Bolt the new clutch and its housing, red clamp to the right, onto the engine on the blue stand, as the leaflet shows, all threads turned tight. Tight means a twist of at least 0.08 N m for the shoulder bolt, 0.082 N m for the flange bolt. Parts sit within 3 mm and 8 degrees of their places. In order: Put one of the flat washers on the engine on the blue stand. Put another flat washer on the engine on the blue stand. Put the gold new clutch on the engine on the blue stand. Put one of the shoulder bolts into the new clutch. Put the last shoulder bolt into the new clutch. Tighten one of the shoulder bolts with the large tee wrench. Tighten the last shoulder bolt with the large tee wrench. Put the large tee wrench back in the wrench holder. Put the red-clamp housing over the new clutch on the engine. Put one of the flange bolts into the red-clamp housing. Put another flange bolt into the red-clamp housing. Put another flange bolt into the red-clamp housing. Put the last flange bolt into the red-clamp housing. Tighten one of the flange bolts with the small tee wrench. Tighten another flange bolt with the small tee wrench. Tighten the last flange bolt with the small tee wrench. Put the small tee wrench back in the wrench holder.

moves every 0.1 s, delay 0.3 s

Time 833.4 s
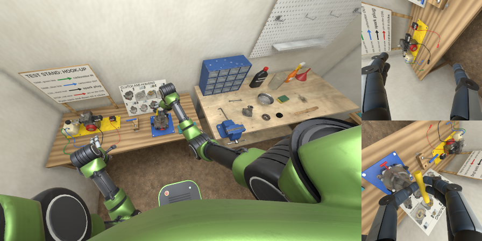C558 R456673379435575512426434513008t500487644i512510645m488513646e523640302 L383671310453565560539576449126t500575645i512426647m488426647e451655222 E488558

Rt500506498i500495499m500494498
R501499499t500499500i500500499m500501500
Rt500498500i500501499m500503500
Rt500497500i500502499m500503500
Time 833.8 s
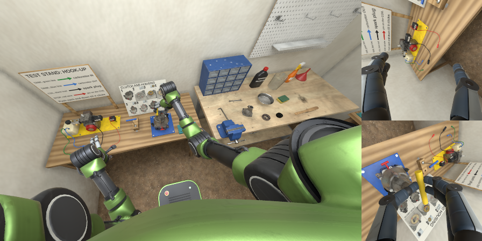C558 R457673379434575503425434503008t500487644i512511646m488512645e523639304 L383671310453565560539576449126t500575645i512426647m488426647e451655222 E488558

Rt500497500i500503500m500503500
hold
Ri500504500
Rt500498501i500504501m500502501
hold
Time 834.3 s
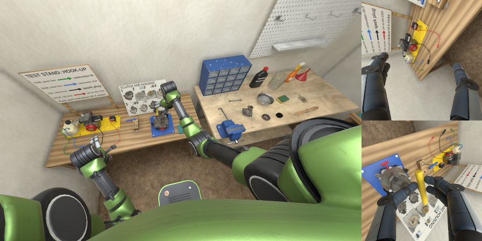C558 R457673379433574502426433501018t500482645i512515646m488517645e523639305 L383671310453565560539576449126t500575645i512426647m488426647e451655222 E488558

Ri500503501m500502501
Rt500499500
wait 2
R501499499500499501500
R501499499500498502500
R502500499500497505500
R503500499499495507500
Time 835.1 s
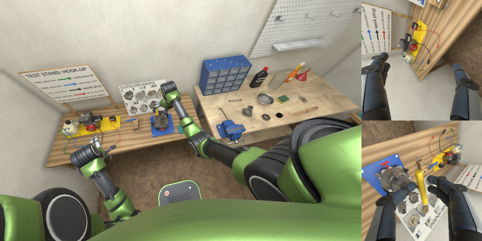C558 R457673379433574502426433501022t500480645i512519647m488519646e523639305 L383671310453565560539576449126t500575645i512426647m488426647e451655222 E488558

R504500499499494510500
R503500499499494511500
R503500499500495510500
R502500499500496507500
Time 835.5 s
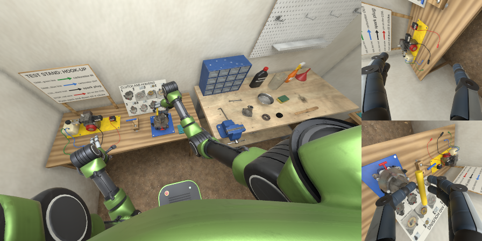C558 R457673379430571499429430499022t500480645i512519647m488519646e524639305 L383671310453565560539576449126t500575645i512426647m488426647e451655222 E488558

hold
R501499499500499502500
hold
hold
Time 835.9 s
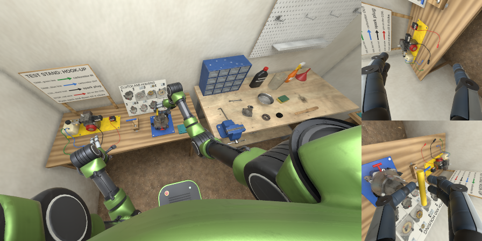C558 R457673379423563494437422495022t500480645i512519647m488519646e527640305 L383671310453565560539576449126t500575645i512426647m488426647e451655222 E488558

hold
Rt500505500i500495500m500495500
hold
Rt500505500i500494500m500495500
Rt500505500i500494500m500495500
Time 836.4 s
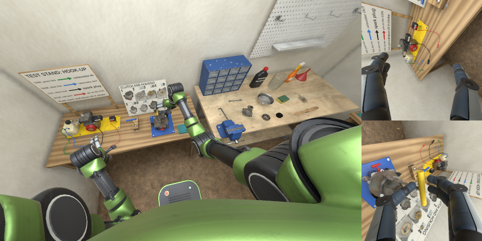C558 R457673379422562493438421495022t500480645i512519647m488519646e527640305 L383671310453565560539576449126t500575645i512426647m488426647e451655222 E488558

Rt500505500i500494500m500495500
Rt500501500i500498500m500499500
Rt500510495i500491496m500492496
Rt500520489i500483491m500484492
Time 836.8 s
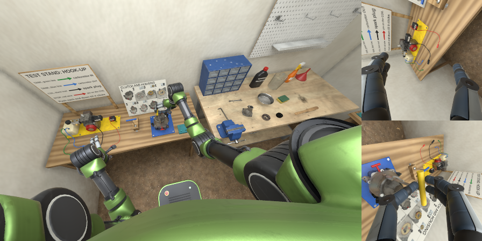C558 R457673379422562493438421495011t500486646i512513648m488514647e527640305 L383671310453565560539576449126t500575645i512426647m488426647e451655222 E488558

Rt500527484i500478488m500479489
Ri500479489m500480490
Ri500479490
Rt500525486
hold
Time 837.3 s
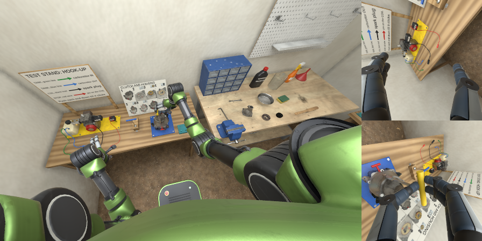C558 R458673379422562493438421495008t500487645i512512646m488512646e527640305 L383671310453565560539576449126t500575645i512426647m488426647e451655222 E488558

hold
R501498499
R501496499
R501491499
R501487499
R500484499
R501483499
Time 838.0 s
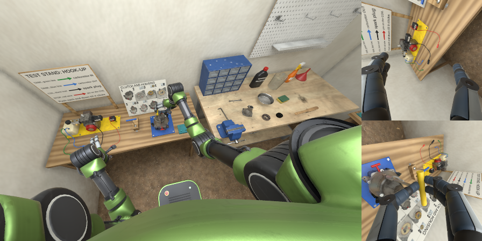C558 R457672379422562493438421495008t500488644i512512646m488512646e527640305 L383671310453565560539576449126t500575645i512426647m488426647e451655222 E488558

hold
R501493499
hold
hold
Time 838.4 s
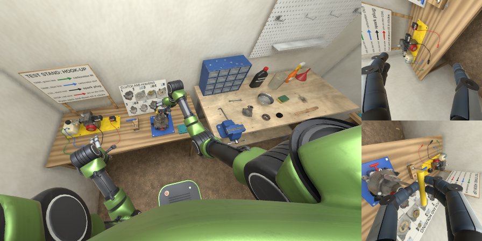C558 R457667379422562493438421495008t500488644i512512646m488512646e527639305 L383671310453565560539576449126t500575645i512426647m488426647e451655222 E488558

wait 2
R502499499 B500501500
R504499499 B500503500
R506499499 B501505500
R508499499 B501506500
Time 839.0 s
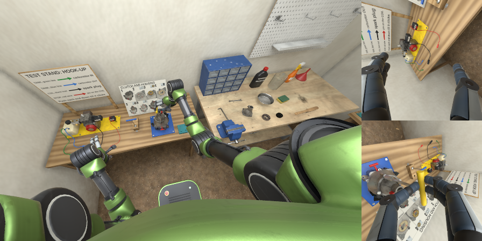C558 R457666379422562493438421495008t500488644i512512646m488512646e526639306 L383671310453565560539576449126t500575645i512426647m488426647e451655222 E488558

R509499500 B501508500
R512499500 B501510500
R514499500 B501512500
R516499500 B501513500
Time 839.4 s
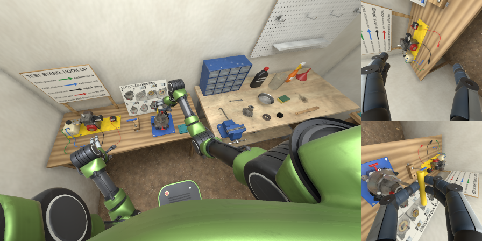C558 R459666379422562493438421495008t500488644i512512646m488512646e527639306 L383671310453565560539576449126t500575645i512426647m488426647e451655222 E488558

R517499500 B501514500
R519499501 B502515500
R520499501 B502516500
R520499501 B502516500
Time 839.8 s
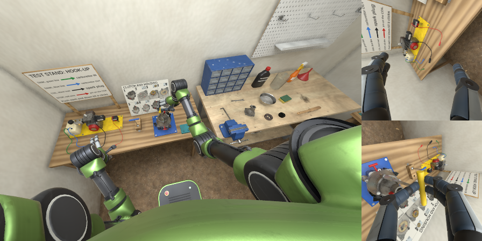C558 R463666379422562493438421495008t500488644i512512646m488512646e529640305 L383671310453565560539576449126t500575645i512426647m488426647e451655222 E488558

R520499501 B502516500
R521499500 B502516501
R521499501 B501516501
R520499501 B501516500
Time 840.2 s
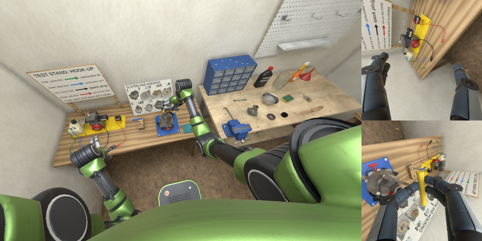C558 R470666380422562493438421495008t500488644i512512646m488512646e532641305 L383671310453565560539576449126t500575645i512426647m488426647e451655222 E488558

R519499500 B502515500
R519499501 B502514500
R517500501 B501512500
R516500501 B501511500
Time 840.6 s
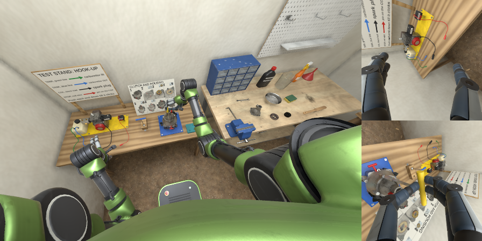C558 R477666381422562493438421495008t500488644i512512646m488512646e535642304 L383671310453565560539576449126t500575645i512426647m488426647e451655222 E488558

R514499500t500524487i500478489m500479490 B501510500
R512499499 B501508500
R509499499 B501506500
R507499499 B500504500
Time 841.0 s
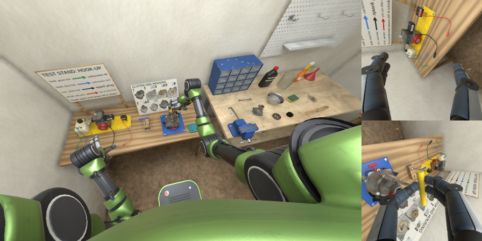C558 R482667381422562493438421495008t500488644i512512646m488512646e537643304 L383671310453565560539576449126t500575645i512426647m488426647e451655222 E488558

R505499500 B500503500
hold
hold
hold
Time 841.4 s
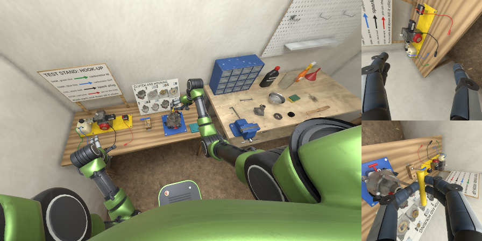C558 R485667381422562493438421495008t500488644i512512646m488512646e538643304 L383671310453565560539576449126t500575645i512426647m488426647e451655222 E488558

R502499499500502500500
R503499498501504500500
R505499498502508499500
R507498497503511499500
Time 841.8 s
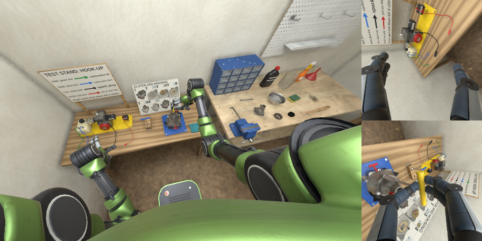C558 R486667382422562493438421495008t500488644i512512646m488512646e538643304 L383671310453565560539576449126t500575645i512426647m488426647e451655222 E488558

R509498497503515499500
R510499497503516500500
R510499497503517501500
R510499498504517501500
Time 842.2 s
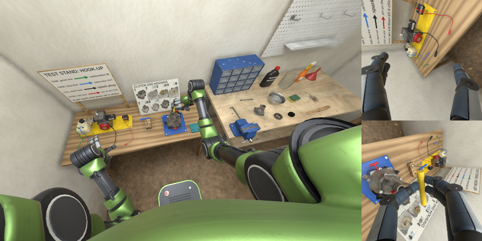C558 R487666382422562500438422498008t500488644i512512646m488512646e539644301 L383671310453565560539576449126t500575645i512426647m488426647e451655222 E488558

R510499498504517502500
R510499498504516503500
R510499497504516504500
R510500497504516505500
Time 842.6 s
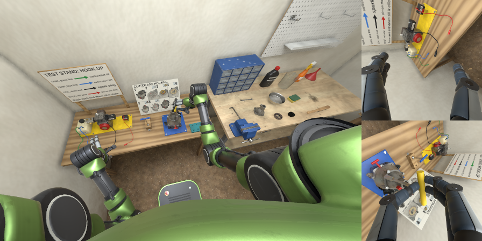C558 R490666382424562518438422508008t500488644i512512646m488512646e541648294 L383671310453565560539576449126t500575645i512426647m488426647e451655222 E488558

R510500497504516505500
R510500497504516506500
R510500498505516507500
R510500498505515508500
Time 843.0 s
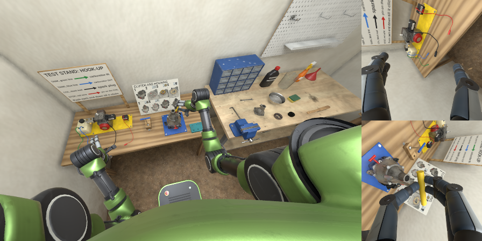C558 R494666382426558535444419515008t500488644i512512646m488512646e543651286 L383671310453565560539576449126t500575645i512426647m488426647e451655222 E488558

R510501498505515508500
R510501497505514509500
R510502497505514510500
R509503498506513510500
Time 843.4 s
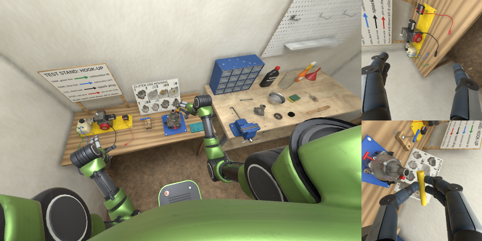C558 R497666382430550551454414521008t500488644i512512646m488512646e545654278 L383671310453565560539576449126t500575645i512426647m488426647e451655222 E488558

R509504498506513511500
R509505498506512511500
R508506498506511511500
R507507498506510511500
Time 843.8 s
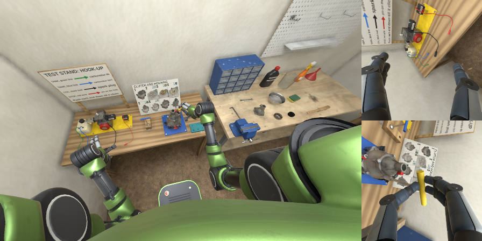C558 R500667382435539565467408523008t500488644i512512646m488512646e547655269 L383671311453565560539576449126t500575645i512426647m488426647e451655222 E488558

R505510499505507508500
R503513499503505505500
R501513500
R500511500
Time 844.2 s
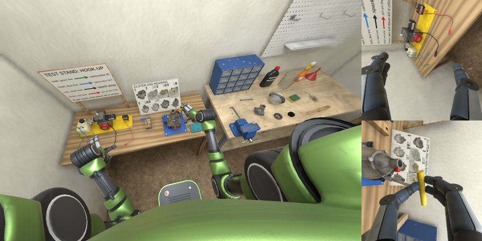C558 R503669382440527575482404520008t500488644i512512646m488512646e549656260 L383671311453565560539576449126t500575645i512426647m488426647e451655223 E488558

hold
hold
R500500499
hold
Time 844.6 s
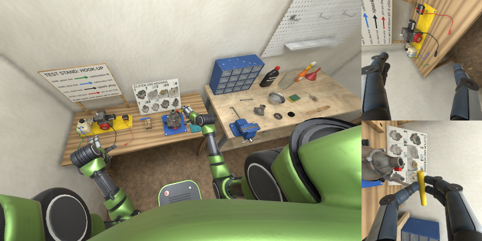C558 R503673382442522579487402518008t500488644i512512646m488512646e549656258 L383671311453565560539576449126t500575645i512426647m488426647e451655223 E488558

hold
hold
hold
R499499499
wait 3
R501500499501499502500
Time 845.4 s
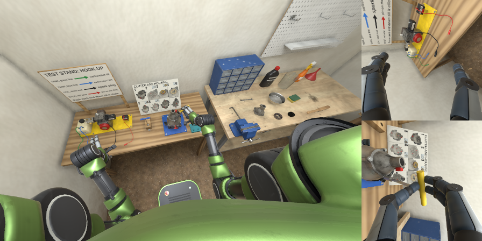C558 R503674382442522579487403518008t500488644i512512646m488512646e549656258 L383671311453565560539576449126t500575645i512426647m488426647e451655223 E488558

R502501499
R502502499501499502500
R501503499
hold
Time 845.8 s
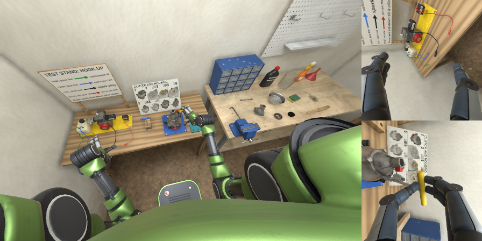C558 R503674382442521578488402517008t500488644i512512646m488512646e549656258 L383671311453565560539576449126t500575645i512426647m488426647e451655223 E488558

hold
R499499500
R499498501
R498497502
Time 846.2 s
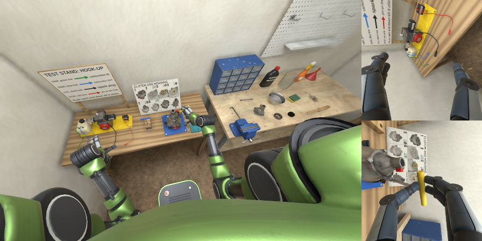C558 R503675382441520578489402517008t500488644i512512646m488512646e549656257 L383671311453565560539576449126t500575645i512426647m488426647e451655223 E488558

R497497503t500523488i500477488
R498497503
R499498502501500500500
R500498501502497499500
R500499500502496498500
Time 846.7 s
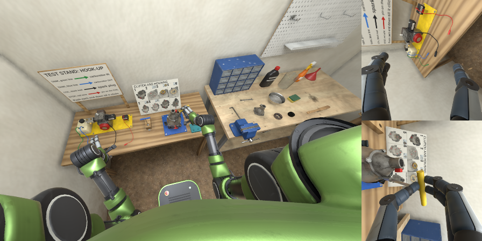C558 R503674383441520578489402517008t500488644i512512646m488512646e549656258 L383671311453565560539576449126t500575645i512426647m488426647e451655223 E488558

R498499499500501500500
R496498499498508502500
R492496504495505498500
R490493511492498492500
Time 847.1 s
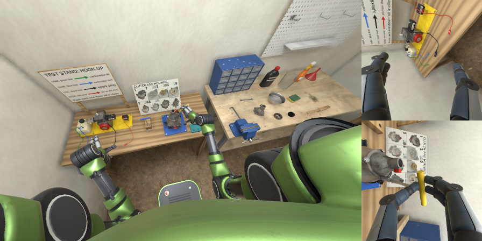C558 R502674384439520577487402515007t500488644i512512646m488512646e549656259 L383671311453565560539576449126t500575645i512426647m488426647e451655223 E488558

R487491519488497490500
R485491522485500490500
R484492522485501489500
R484492519485500488500
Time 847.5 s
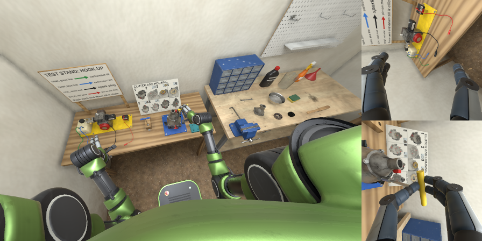C558 R499673387443528577484404522007t500488644i512512646m488512646e547656267 L383671311453565560539576449126t500575645i512426647m488426647e451655223 E488558

R486494516487498489500
R489496513488499490500
hold
R498498502496500497500
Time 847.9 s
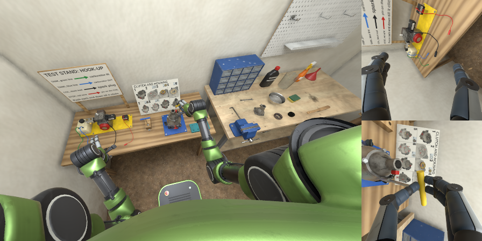C558 R495672393447545572473411537007t500488644i512512646m488512646e543653279 L383671311453565560539576449126t500575645i512426647m488426647e451655222 E488558

hold
R502499498
hold
hold
